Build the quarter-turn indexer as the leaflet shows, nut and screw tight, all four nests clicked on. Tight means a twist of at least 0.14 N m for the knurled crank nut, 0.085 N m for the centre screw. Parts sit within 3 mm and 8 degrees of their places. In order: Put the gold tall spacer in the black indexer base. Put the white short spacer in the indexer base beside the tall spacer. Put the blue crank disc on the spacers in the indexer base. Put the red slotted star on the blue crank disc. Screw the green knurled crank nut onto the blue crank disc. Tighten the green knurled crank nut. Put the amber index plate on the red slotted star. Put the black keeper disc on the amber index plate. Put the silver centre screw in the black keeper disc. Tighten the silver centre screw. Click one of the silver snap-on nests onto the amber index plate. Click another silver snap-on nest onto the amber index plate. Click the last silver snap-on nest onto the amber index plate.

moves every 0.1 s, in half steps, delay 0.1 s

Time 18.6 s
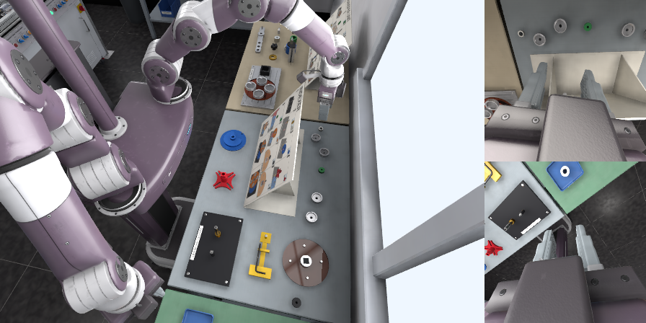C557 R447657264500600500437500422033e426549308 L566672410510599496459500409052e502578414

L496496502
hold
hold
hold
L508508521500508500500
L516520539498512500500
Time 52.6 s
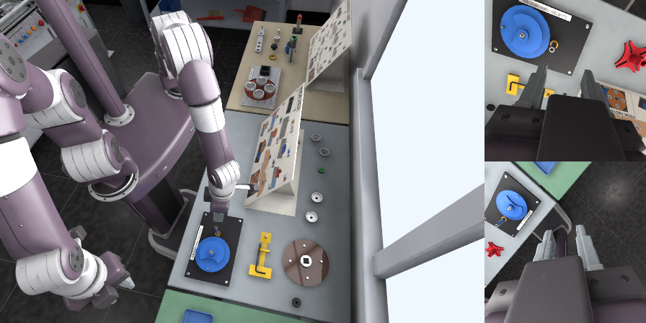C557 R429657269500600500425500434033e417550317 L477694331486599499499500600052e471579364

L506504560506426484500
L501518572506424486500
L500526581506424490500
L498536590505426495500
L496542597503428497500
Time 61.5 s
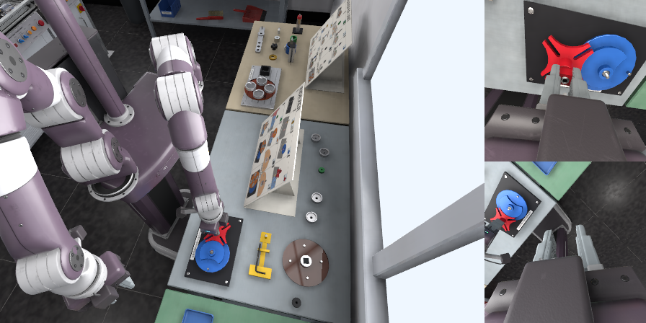C557 R429657269500600500425500434033e417550317 L473717323500600500480500402018e465597352

hold
L499498502500500500515
L499498502500500500513
hold
hold
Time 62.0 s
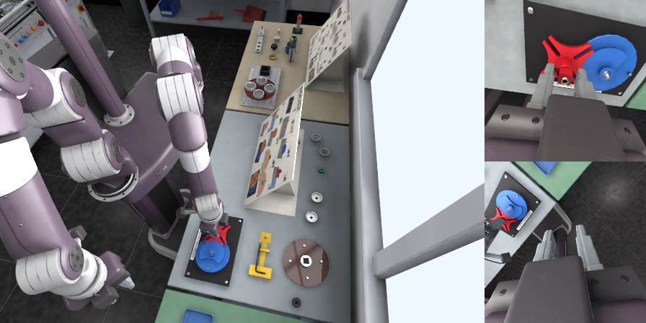C557 R429657269500600500425500434033e417550317 L473717323500600500480500402033e465597351

hold
hold
hold
hold
L506454507500502500506
L516410512500502500511
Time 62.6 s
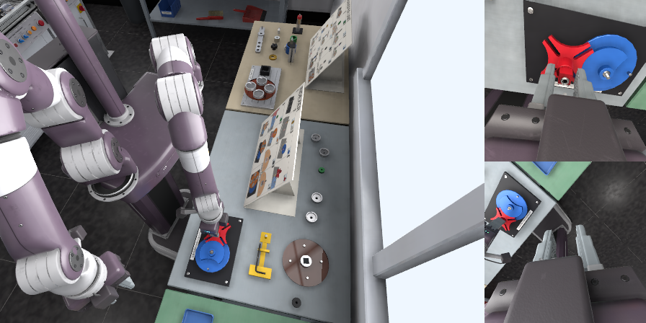C557 R429657269500600500425500434033e417550317 L473717323500600501480501402031e465597351

L535394521500504500500
L553406533500506500505
L565410538500506500500
L568412541502506499505
L568414541502506499500
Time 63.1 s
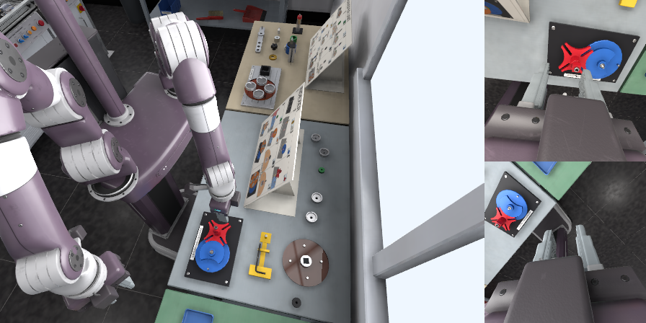C557 R429657269500600500425500434033e417550317 L485692330500600499475499403052e470577363

L568414541502506499500
L568414541502508499500
L570414543502506499500
L572418544
L577426545
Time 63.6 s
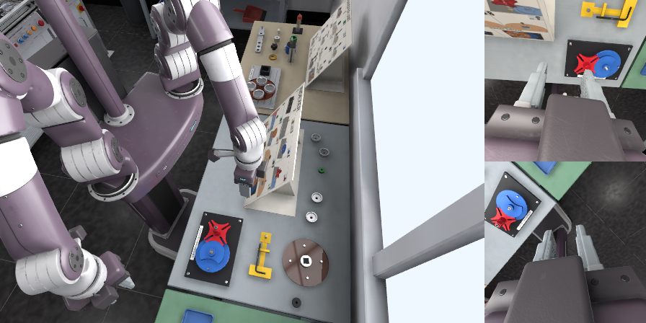C557 R429657269500600500425500434033e417550317 L502670340500600500470499405052e475564379

L586438549502492499500
L594454553502482499500
L598476554502472499500
L599494551501466498500
L594508549501462498500
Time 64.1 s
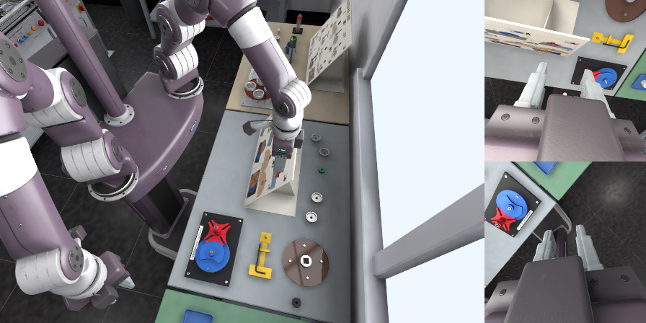C557 R429657269500600500425500434033e417550317 L525658353499600500484500401052e482560390

L587518544501460498500
L582522542499460498500
L580524540499460498500
L585532545499462498500
L586542549501466498500
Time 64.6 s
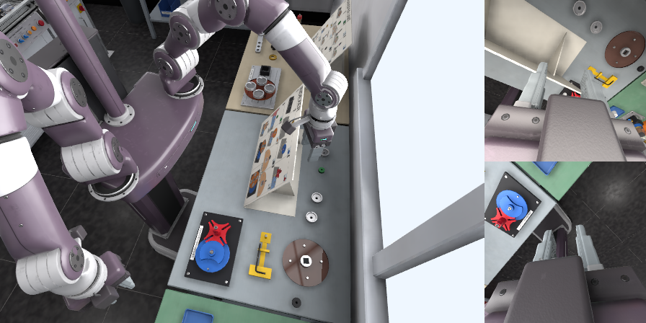C557 R430657269500600500425500434033e417550317 L547663364499600500519500402052e496568393

L582558550501476498500
L573570548
L558584546499506498500
L545592544499520498500
L529594538499532496500
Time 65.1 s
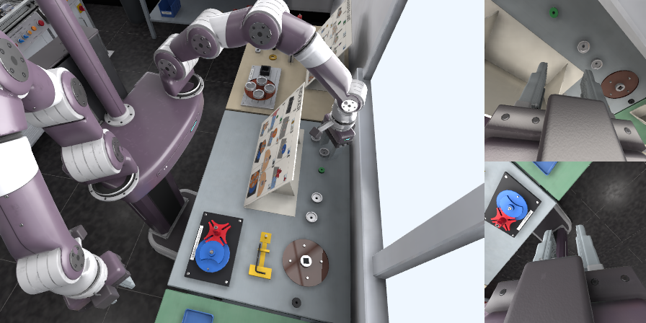C557 R430657269500600500425500434033e416550317 L566681376498600500529501404052e511584396

L519590532499538496500
L512588530499538498500
L512586528501538498500
L512586528501540498500
L511586526499540498500
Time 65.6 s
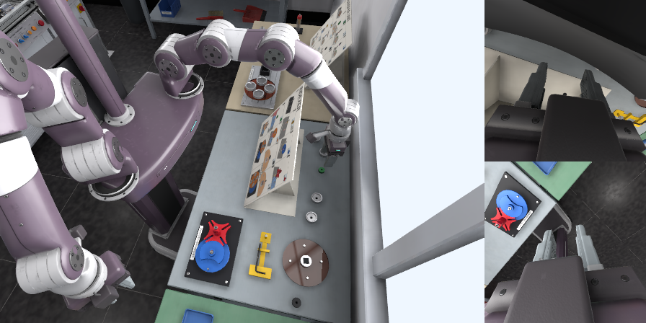C557 R430657269500600500425500434033e416550317 L571705383499600501496501400052e520601398

L511586526499540498500
L509578526499536498500
L505550517499522496500
L502518508499508496500
L501500502499502498500
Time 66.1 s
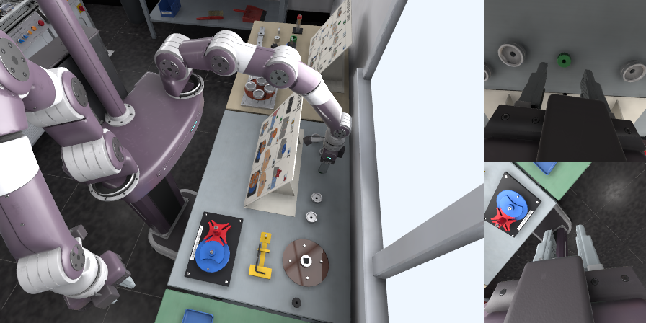C557 R430657269500600500425500434033e416550317 L573723388500600500468500405052e524618401

hold
hold
hold
L499526502500500500492
L499550502500500500486
L499556502
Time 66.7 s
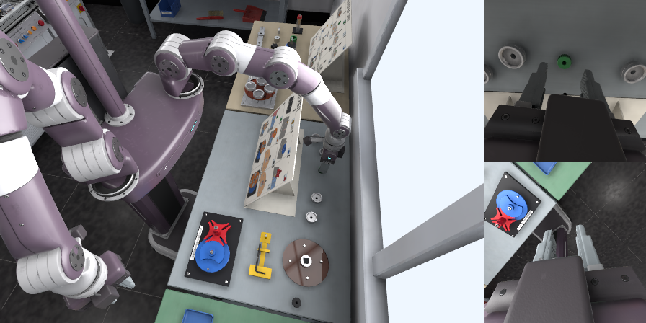C557 R430657269500600500425500434033e416550317 L573724388500600500468500405043e524620401

L501542502
L499524502
hold
hold
L498498501499500498462
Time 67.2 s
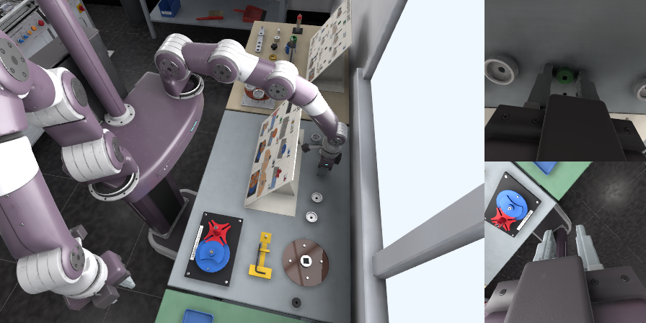C557 R430657269500600500425500434033e416550317 L573734389500600500468500405038e524630401

hold
L498498501500500500500
hold
hold
L498488501
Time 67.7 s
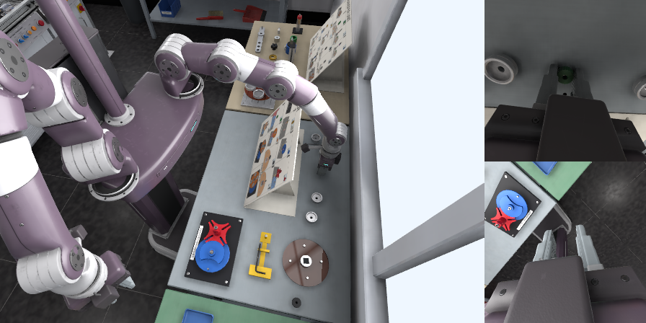C557 R430657269500600500425500434033e416550317 L573734389500600500468500405024e524630401

L498474501
L501456502
L499450502
L498464501
hold
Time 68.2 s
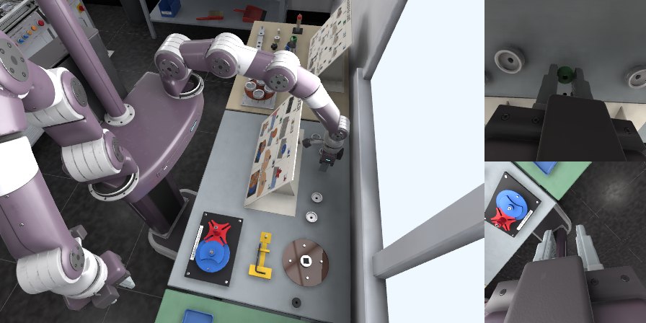C557 R430657269500600500425500434033e417550317 L573725389501600500468500405024e524622401

hold
hold
L495452491500496500500
L492406479500492500500
L493382473500492500500
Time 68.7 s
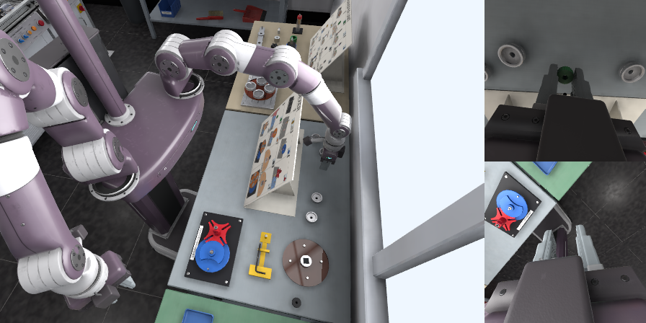C557 R430657269500600500425500434033e416550317 L573719387501600500470500405024e523618401

L490384472501492502500
L490384472501490502500
L489386474499488502500
L479388470499486502500
L466392468501482502500
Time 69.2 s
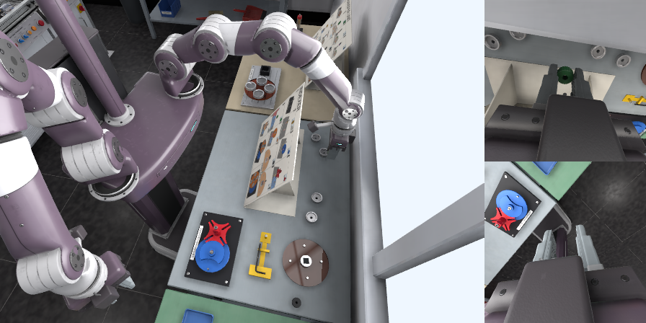C557 R430657269500600500425500434033e417550317 L571689380501600500479500402024e517595398

L447400465501476502500
L432412463501468502500
L420430464501464502500
L414444466499462502500
L410456467499462502500
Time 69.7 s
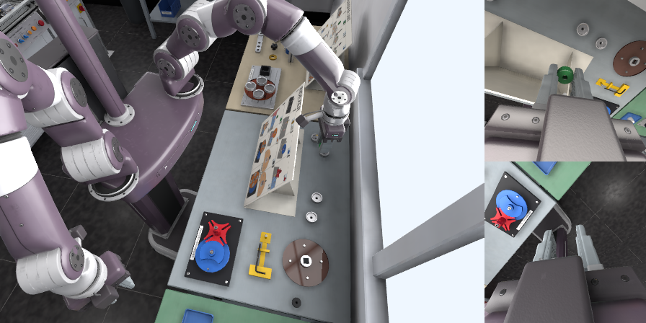C557 R429657269500600500425500434033e417550317 L555667370501600500505500400024e504575395

L408462467499460502500
L406466468501460502500
L406468468501460504500
L406472468499460504500
L407478465499460502500
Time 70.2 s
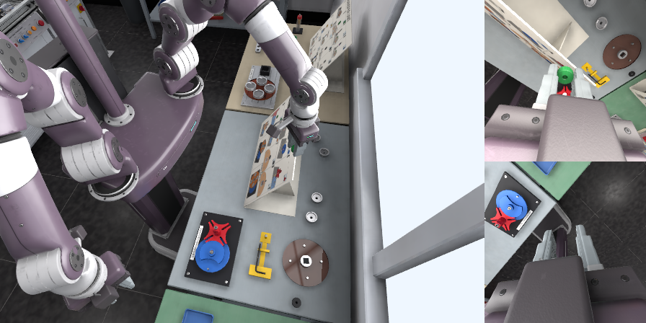C557 R429657269500600500425500434033e417550317 L532658361501600501540500408024e487562394

L410490461501462502500
L411504454501462502500
L413524447499460502500
L416540442498462501500
L423558440498466501500
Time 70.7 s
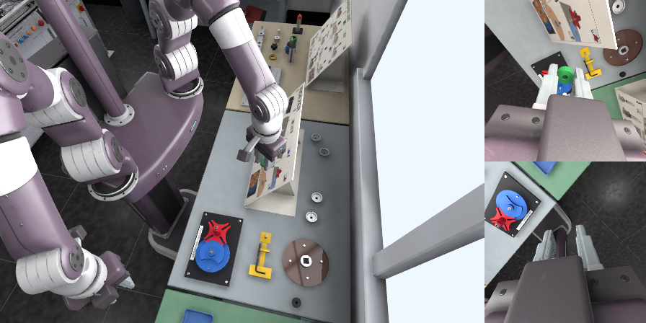C557 R429657269500600500425500434033e417550317 L509660348500600501569500428024e476558390

Re500502500 L432570440498468501500e493530436
L437576438499470502500
L442578439498472501500
L442580439498472501500
L440580442496472501500
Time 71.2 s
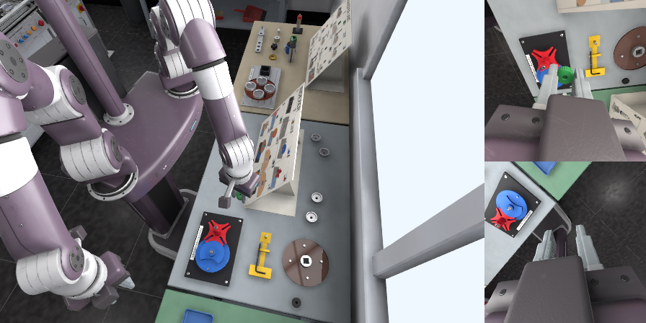C557 R430657269500600500425500434033e417551317 L492681330500600502588501452024e472570370

L440580440496472501500
L442580439498472499500
L442580439498472499500
L442580439498472501500
L442580439496472501500
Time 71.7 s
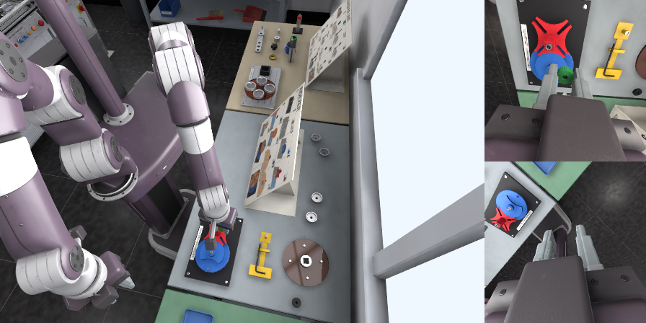C557 R429657269500600500425500434033e417551318 L478700315500600501596500473024e467585357

L445574445496474501500
L463548465498482501500
hold
hold
hold
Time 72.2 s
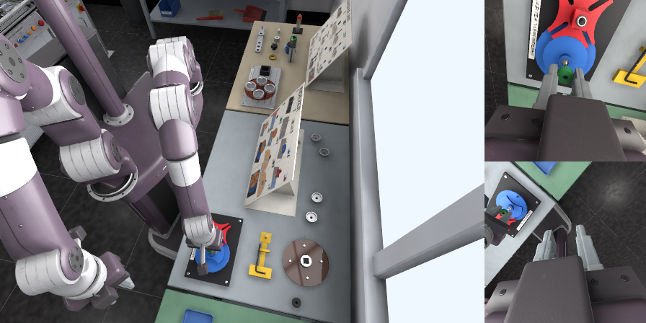C557 R429657269500600500425500434033e417551318 L470712305500600501599500488024e461601348

hold
L498522501498500499500
L498542499
L498542501
L501526502
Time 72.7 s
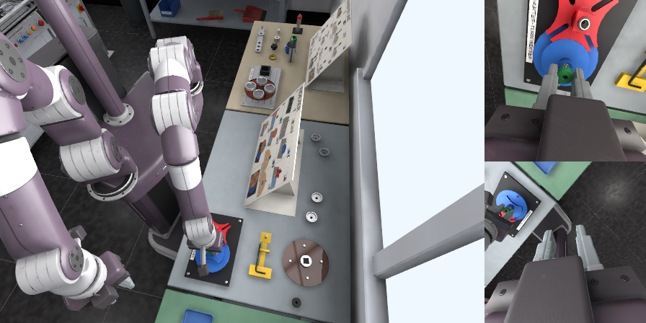C557 R429657269500600500425500434033e417551318 L469718305500600500599500488024e461605347

hold
hold
L499500502
hold
L499500502500508500500
L499500502500546500500
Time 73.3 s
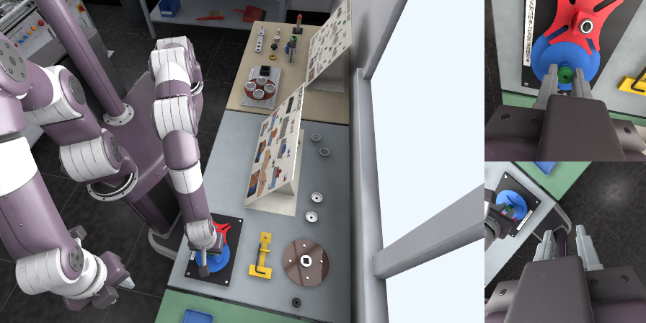C557 R429657269500600500425500434033e417551318 L469720305500600500599500488024e461608347

L498500501500586500500
L498500501500608500500
L499500502498612501500
L499500502498614501500
L499500502500612500500
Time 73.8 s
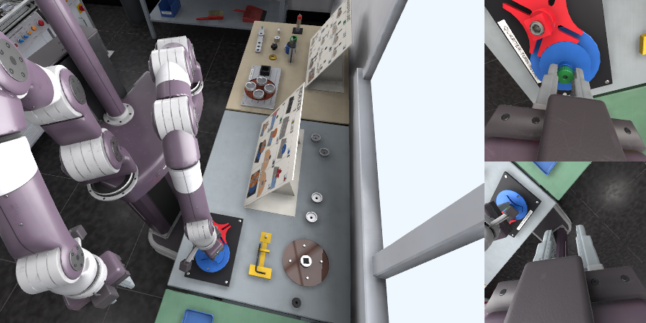C557 R429657269500600500425500434033e417551318 L469720305500600500566500425024e461608347

L499500502500612500500
L499500502500612500500
L499500502500612500500
L499500502500612500500
L499500502500612500500
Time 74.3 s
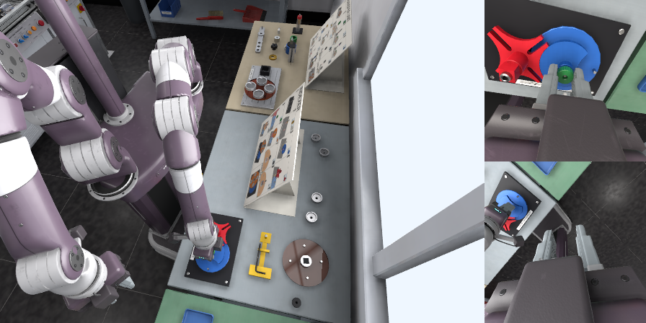C557 R429657269500600500425500434033e417551318 L469721306500600500471500404024e461608347

L499500502500612500500
L499500502498612501500
L498500501498612501500
L498500501500612500500
L498500501500612500500
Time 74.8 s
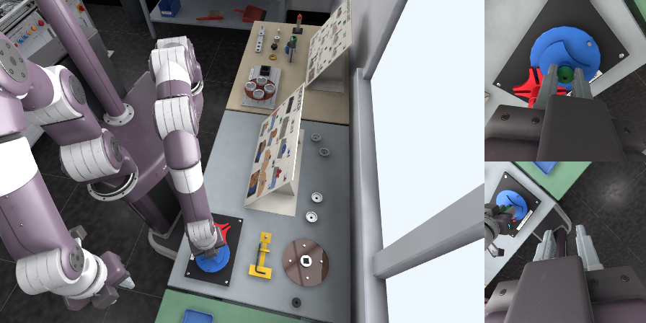C557 R430657269500600500425500434033e417551318 L469721306500600501403500475024e461608347

L498500501498612501500
L498500501498612501500
L498500501498612501500
L498500501500612500500
L498500501500612500500
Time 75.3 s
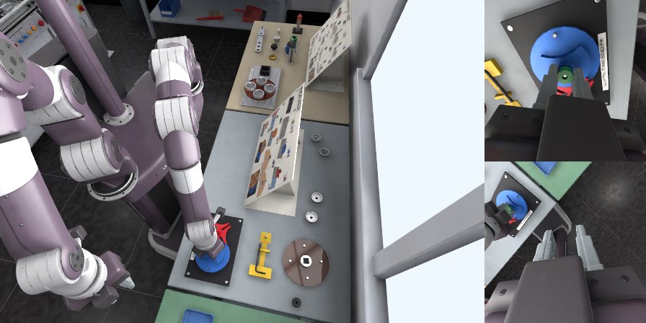C557 R430657269500600500425500434033e417551317 L470721306500600501428499569024e461608347

L498500501498612501500
L498500501498612501500
L498500501498612501500
L498500501498612501500
L498500501498612501500
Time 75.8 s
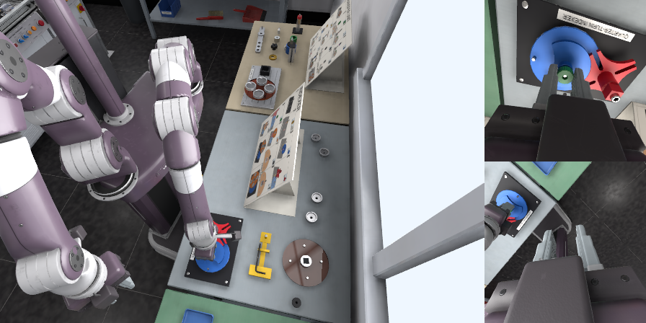C557 R429657269500600500425500434033e417551317 L470721305500600501531499595024e461608347

L498500501498612501500
L498500501498604501500
L498500501498566501500
L498500501498526501500
hold
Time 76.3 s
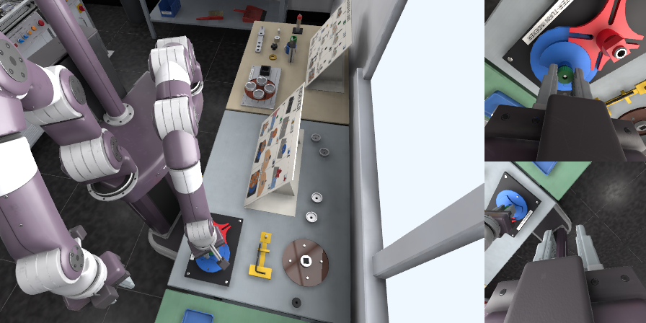C557 R429657269500600500425500434033e417551318 L470721305501600500589499545024e461608347

hold
L498500501500498500514
L498500501500498500512
hold
hold
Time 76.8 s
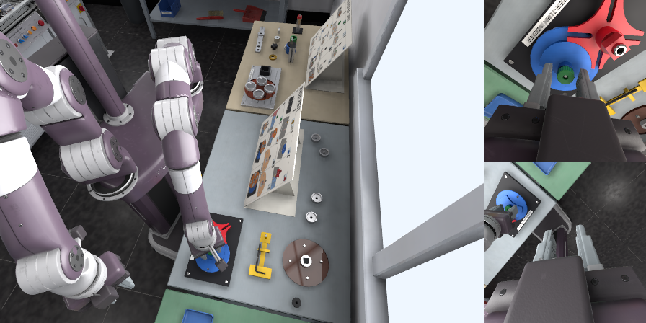C557 R429657269500600500425500434033e417551318 L469721305501600500590499543036e461609347

L501498504498492501500
L501498504500452500500
L499498502500410500500
L499498502500388500500
L499498502500382500500
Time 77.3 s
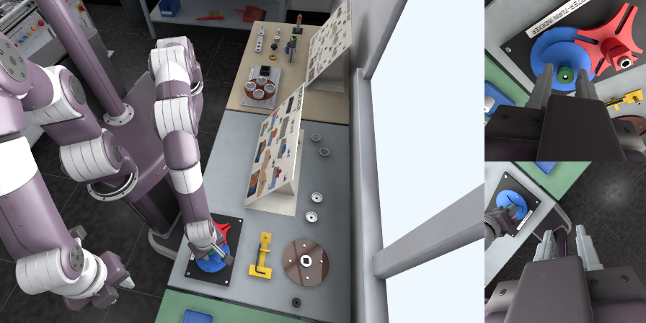C557 R429657269500600500425500434033e417551318 L469721305501600500571500570036e461609347

L501498502500382500500
L501498502500384500500
L499498502500384500500
L499498502500382500500
L499500502500382500500
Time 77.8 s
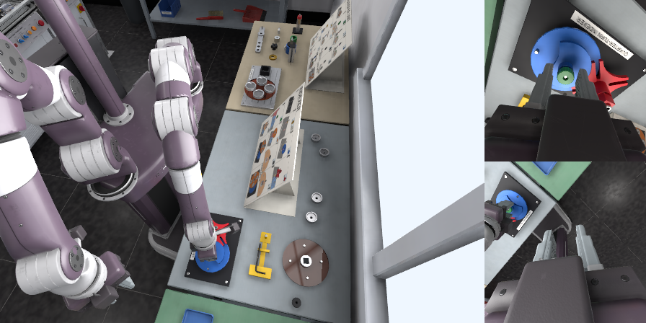C557 R429657269500600500425500434033e417551318 L469721305501600500473500596036e461609347

L501500502501384502500
L499498502501384502500
L499498502500382500500
L499498502500382500500
L499498502500384500500
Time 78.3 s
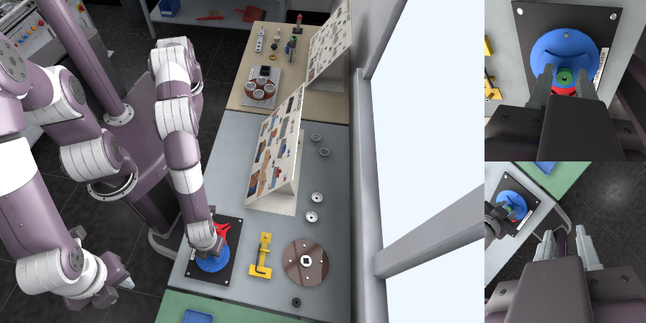C557 R429657269500600500425500434033e417551318 L469721305500600501403500523036e461609347

L501498502500384500500
L501498502500382500500
L501498502500382500500
L499498502500384500500
L499498502500382500500
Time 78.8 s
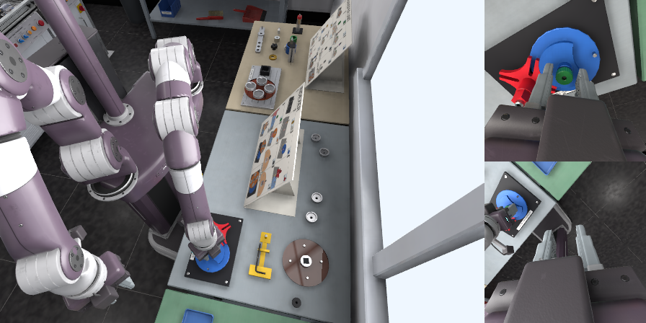C557 R429657269500600500425500434033e417551318 L469721305500600500433500426036e461609347

L499498502498382501500
L501498502498384501500
L501498502500384500500
L499498502500382500500
L499498502500382500500
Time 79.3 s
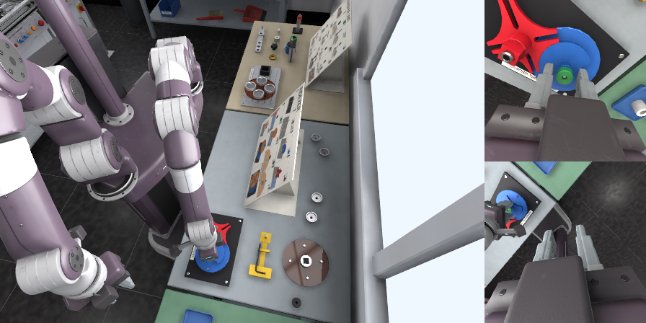C557 R429657269500600500425500434033e417551318 L469721305500600500543500410036e461609347

L499498502500384500500
L501498502500392500464
L501498502500430500500
hold
L499498502498496501500
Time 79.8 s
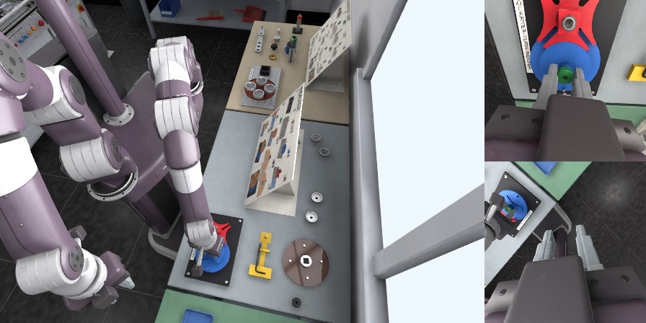C557 R429657269500600500425500434033e417551318 L469721305500600500596500470024e461609347

L499498502498508501500
L499498502500548500500
L499498502499592498500
L499498502499612498500
L499498502500616500500
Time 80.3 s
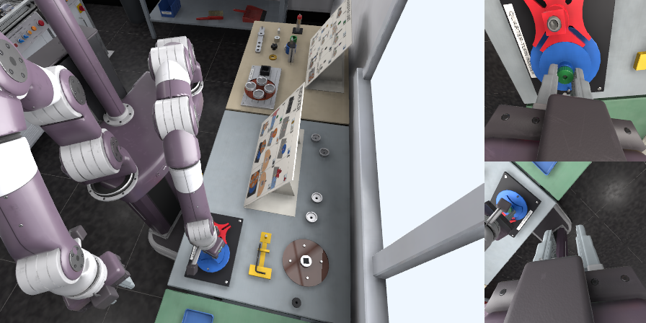C557 R429657269500600500425500434033e417551318 L469721305500600499581500442024e461608348

L501498502500616500500
L501498502500618500500
L501498502500618500500
L501498502498616501500
L500498500498616501500
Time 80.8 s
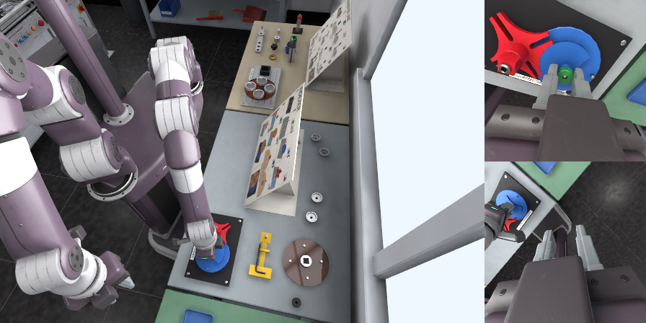C557 R429657269500600500425500434033e417551318 L469721306499600500489500401024e461609348

L500498500499616498500
L500498500498618499500
L500498500498618501500
L500498500500618500500
L500498500500616500500
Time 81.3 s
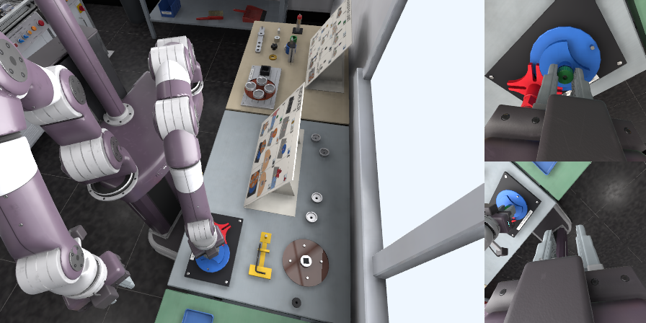C557 R429657269500600500425500434033e417551318 L469721306499600501408500462024e461609348

L498498501498618501500
L498498501498618501500
L498498501498616501500
L498498501498616501500
L498498501498618501500
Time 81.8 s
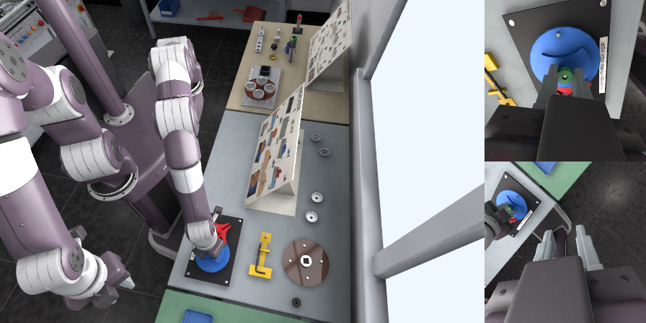C557 R430657269500600500425500434033e417551318 L470721306500600501422499562024e461609348

L498498501500616500500
L498498501500616500500
L498498501498618501500
L498498501498618501500
L498498501498618501500
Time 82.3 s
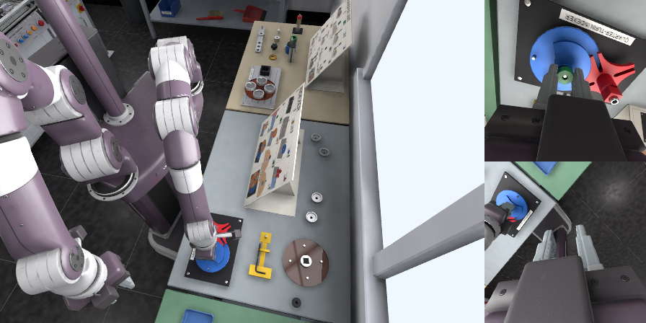C557 R430657269500600500425500434033e417551318 L470721305500600501517499599024e461609348

L498498501498616501500
L499498502498608501500
L499498502498570501500
hold
hold
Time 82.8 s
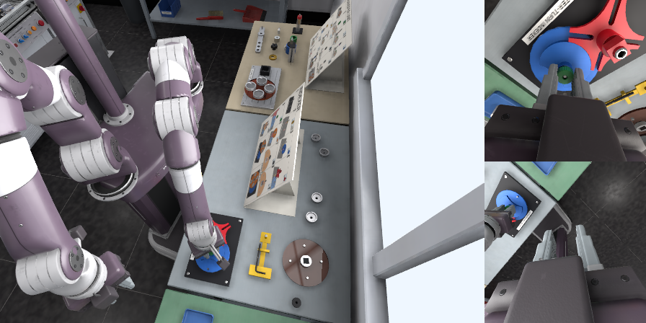C557 R429657269500600500425500434033e416551318 L470721305501600500589499545024e461609348

hold
L499498502500500500514
L499498502500500500512
hold
hold
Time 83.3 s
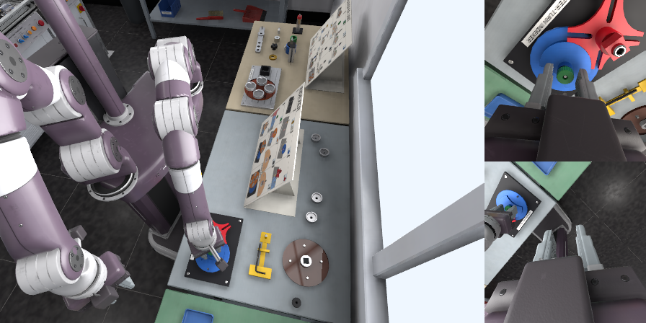C557 R429657269500600500425500434033e417551318 L469721305501600500590499543036e461609348

L499498502500474500500
L499498502500430500500
L499498502500396500500
L501500502500384500500
L501500502500382500500
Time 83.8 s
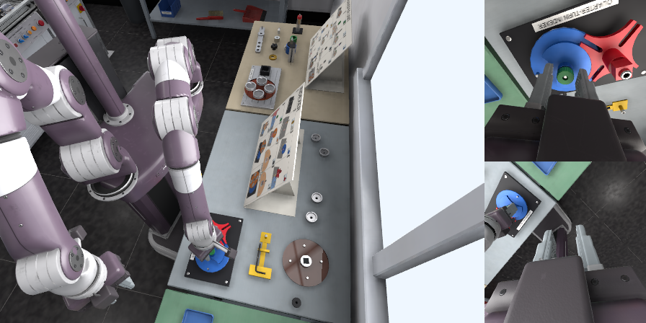C557 R429657269500600500425500434033e417551318 L469721305501600500555499584036e461609348

L499498502500384500500
L499498502500384500500
L499498502500382500500
L501498502500382500500
L501498502500382500500
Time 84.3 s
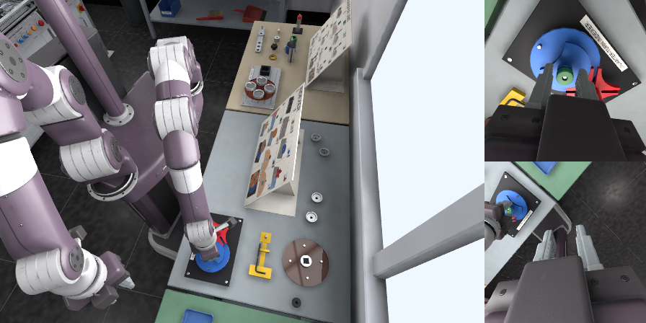C557 R429657269500600500425500434033e417551318 L469721305500600500453500588036e461609348

L499498502500382500500
Re499502498 L499498502500384500500e500496494
L499498502500384500500
L501498502501382502500
L501498502501382502500
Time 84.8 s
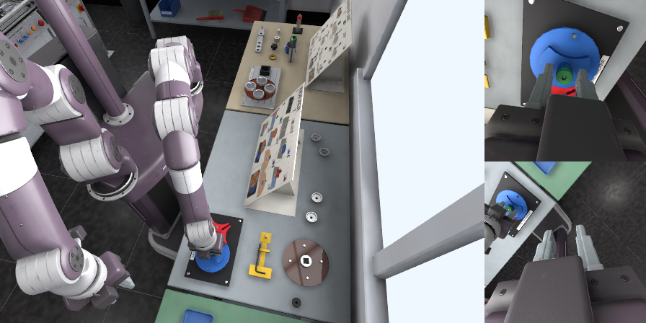C557 R429657269500600500425500434033e416551318 L469721305500600501400500502036e461609347

L499498502500382500500
L499500502500384500500
L499498502500384500500
L501498502500382500500
L501498502500382500500
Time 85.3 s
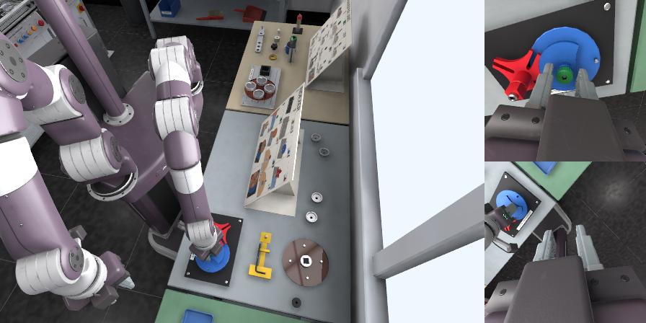C557 R429657269500600500425500434033e416551318 L469721305500600500450500413036e461609347

L499498502500382500500
L499498502500384500500
L499498502500384500500
L500498500500382500500
L500498500500384500500
